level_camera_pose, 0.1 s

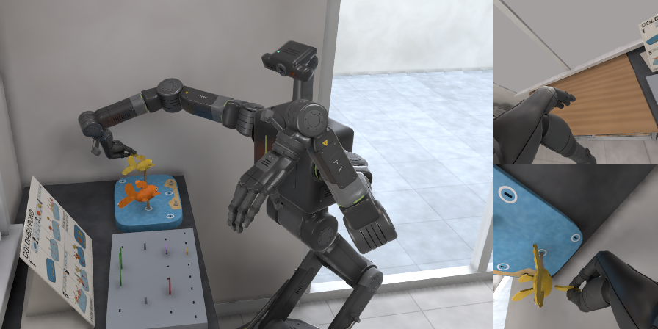R -407 929 1871, 85 35 38, -49 80 34, 0, tips 16 37 124, 17 50 125, 6 45 62, -10 43 56, -22 42 51. L 37 606 961, 0 100 0, 81 0 58, 96, tips 15 12 123, 21 -106 124, 4 -106 125, -13 -107 122, -28 -104 102. Base. Camera 1089, 1 46 89, 100 -3 0
R398732718585535538451580534000t500500500i500500500m500500500r500500500l500500500 L509652490500600500581500558096t500500500i500500500m500500500r500500500l500500500 B500500500

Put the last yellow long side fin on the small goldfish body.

R398732718585535539451580534000t505513496i501494498
